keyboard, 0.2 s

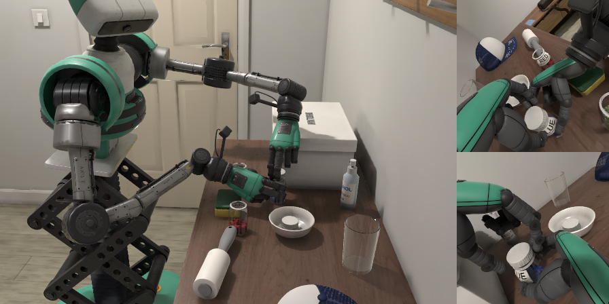R 127 594 1073, 77 46 45, 51 -1 -86, 40, tips 16 19 124, 23 74 125, 6 75 125, -10 43 56, -22 41 51. L 127 547 1075, 0 100 -1, 26 1 96, 46, tips 15 -16 124, 24 -77 125, 6 -77 126, -10 -40 66, -21 -39 59. Camera 639, 0 41 91, 100 1 0

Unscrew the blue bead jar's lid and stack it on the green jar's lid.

R> x15 L> e1 x1
